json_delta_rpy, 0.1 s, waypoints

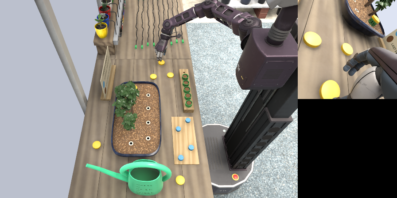R 444 -399 61, 0 0 -100, 50 87 0, 49, tips 13 9 105, 19 70 105, 6 70 105, -9 34 55, -18 33 50. Base. Camera 533 683 1060, 0 -60 -80, -100 1 -1

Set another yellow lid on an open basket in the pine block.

{"arm": {"position": {"x": 0.3, "y": 0.0, "z": -4.7}, "rotation": {"roll": 0.0, "pitch": 0.0, "yaw": -0.3}, "grip": 0.61, "thumb": {"thumb_x": 0.1, "thumb_y": -0.3, "thumb_z": 0.0}, "index": {"index_x": 0.0, "index_y": 0.2, "index_z": 0.0}, "middle": {"middle_x": 0.0, "middle_y": 0.2, "middle_z": 0.0}, "little": {"little_x": 0.8, "little_y": 0.1, "little_z": -0.6}}, "base": {"forward": 0.0, "left": -0.2, "turn_left": 0.0}}
